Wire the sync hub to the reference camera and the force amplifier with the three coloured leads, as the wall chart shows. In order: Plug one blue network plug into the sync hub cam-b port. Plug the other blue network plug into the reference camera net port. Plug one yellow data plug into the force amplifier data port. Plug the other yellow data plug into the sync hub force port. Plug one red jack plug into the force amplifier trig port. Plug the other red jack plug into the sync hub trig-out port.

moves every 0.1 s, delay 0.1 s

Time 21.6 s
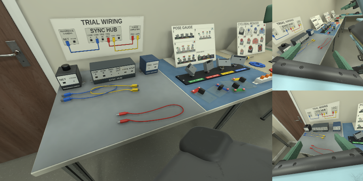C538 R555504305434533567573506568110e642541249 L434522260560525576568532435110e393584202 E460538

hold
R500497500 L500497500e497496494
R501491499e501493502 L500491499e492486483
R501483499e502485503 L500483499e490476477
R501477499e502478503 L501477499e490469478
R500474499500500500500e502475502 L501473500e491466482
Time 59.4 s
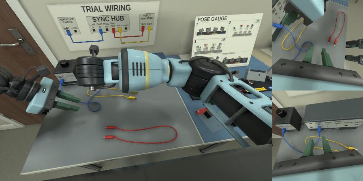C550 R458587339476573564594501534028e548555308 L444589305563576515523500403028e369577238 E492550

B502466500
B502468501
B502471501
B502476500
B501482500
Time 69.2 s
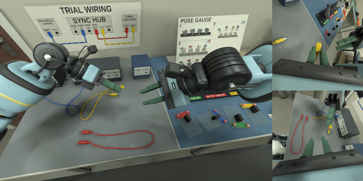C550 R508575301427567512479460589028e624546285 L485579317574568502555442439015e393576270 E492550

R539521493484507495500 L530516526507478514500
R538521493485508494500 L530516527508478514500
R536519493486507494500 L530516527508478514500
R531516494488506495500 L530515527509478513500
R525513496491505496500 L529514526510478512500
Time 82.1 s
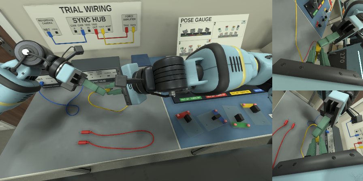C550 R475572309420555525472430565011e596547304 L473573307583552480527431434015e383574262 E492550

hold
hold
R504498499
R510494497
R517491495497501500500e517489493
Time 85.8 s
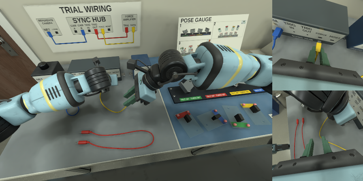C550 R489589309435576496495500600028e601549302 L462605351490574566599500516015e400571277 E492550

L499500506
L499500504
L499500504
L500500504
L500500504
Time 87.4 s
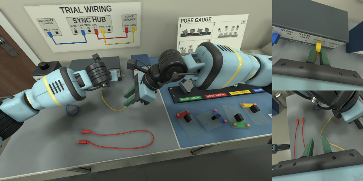C550 R489589309435576497495500600028e601549302 L462604356490575565599499516015e402570279 E492550

hold
L498500505
L499501502
L499501500
L500500498
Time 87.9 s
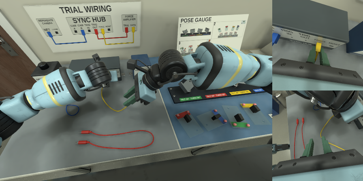C550 R489589309435576496495500600028e601549302 L462604356490575566599499516015e402570278 E492550

hold
L500500498
hold
hold
R500500500500500500518 L500500498500500501513
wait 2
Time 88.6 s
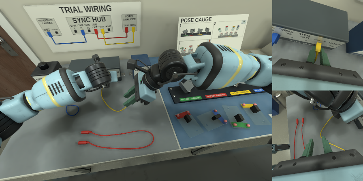C550 R489589309435576496495500600036e601549302 L462604356490574566599500516023e402571278 E492550

hold
R497501498 L500497497
R491501495 L501491492
R482503491500501501500e485499507 L501485486499502499500
R474505487501502501500 L499480479499506500500
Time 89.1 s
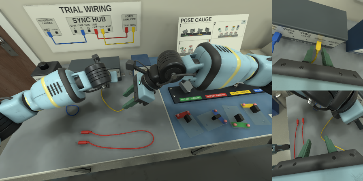C550 R488589308435576496495500600046e600549302 L462603354489574566599500516028e401570278 E492550

R468507483501502501500 L494479475499511500500e475487489
R462507480500502502500 L487482472499515500500
R459508479500502502500 L480487471499517500504
R458508478500502502500 L475491472499518500500
R458508478500503502500e456510506 L473494474499519499500
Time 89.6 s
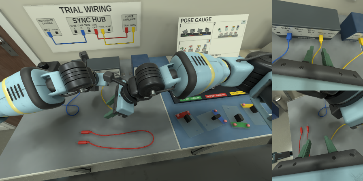C550 R470593299433574499498500600046e583552308 L457593340503575566600500495030e387565270 E492550

R459509478500503502500e456510503 L473494474500519499500
R464512481500502502500e461513500 L475494475501518499500
R472517485500502502500 L478496478501515500500
R482519491 L483497484501512500500
R491516496 L488497489501508499500
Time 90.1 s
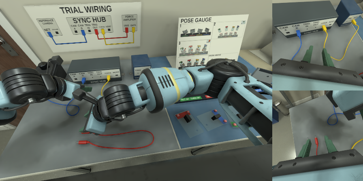C550 R450600289431572502503500600046e562559309 L444590327525574562593500463032e368559248 E492550

R497511498 L493498493501505499500
R500506500 L496499496
R500503500 L498500498500501500500
hold
L499500500
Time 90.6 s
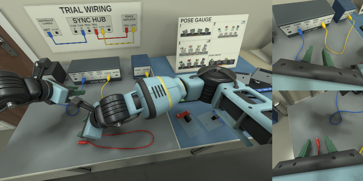C550 R448605288431572502503500600046e559563308 L440589323531573561589500455032e364557241 E492550

hold
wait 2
R501505499500499500481
R501510498500497500500
R501515498500496500500
R500516498500496500500
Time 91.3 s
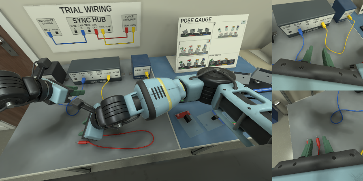C550 R448607287431572501501500600027e560564308 L439589323531573561589500455032e364557240 E492550

R500515498500497500500
R500511499e500503499
R500506500
R500503500
hold
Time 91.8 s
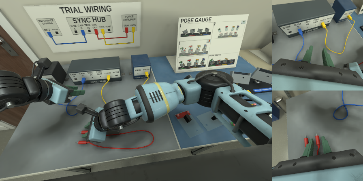C550 R448613287430572498497500600027e560567307 L439589323531573561589500455032e364557241 E492550

hold
R500502500500500500473
hold
hold
hold
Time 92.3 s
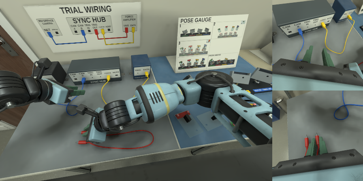C550 R448614286430571498497500600012e560567307 L439589323531573561589500455032e363557241 E492550

hold
hold
R500494501500501499500
R500485502500503498500
R501472502499508497500
R504465505498514496500e493480505 L500500500
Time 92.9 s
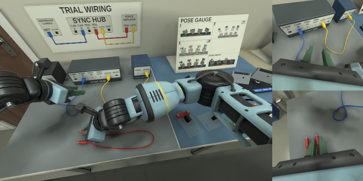C550 R448611287431572499499500600012e560566307 L440589323531573561589500455032e364557240 E492550

R513465514498519495500e501476506
R524471525498521494500e510478505
R533483534498523495500e520485503
R538494539499524496500e526492501
R540498541500524496500e527495500
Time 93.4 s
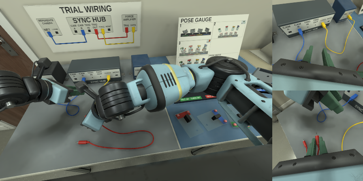C550 R457595296441579518532502595012e563555309 L440589323531573561589500455032e364557241 E492550

R541500541500524497500e527495499
R540500540501524498500
R541499539501524499500
R541499539502524499500
R541499540503523500500
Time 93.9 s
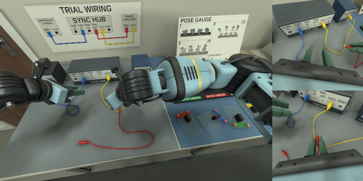C550 R479595318458581541570500571012e578554309 L440589323531573561589500455032e364557240 E492550

R540498540504523501500e521498495
R540499540504524502500e519498495
R536505540505523502500e514502496
R531513539506522503500
R518518534506518503500
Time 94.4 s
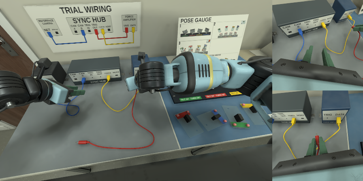C550 R500595340479577560594499535012e588554306 L439589323531573561589500455032e364557241 E492550

R506519526505513502500
R498514518503507501500
R497507513501503500500
R498502508
R500501504
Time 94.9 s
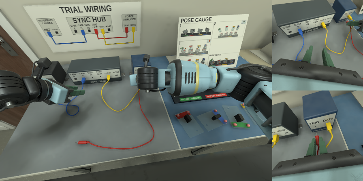C550 R504603353490572569599500514012e586560306 L440589323531573561589500455032e364557240 E492550

R500500502
hold
hold
hold
hold
R499500503500500501500
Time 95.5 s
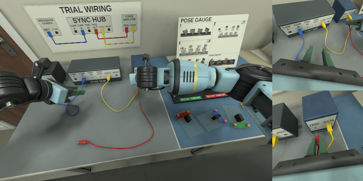C550 R504603354490572569599500514012e585560306 L440589323531573561589500455032e364557241 E492550

R498500507
R499500509
R499499508
R499499506
R499500504
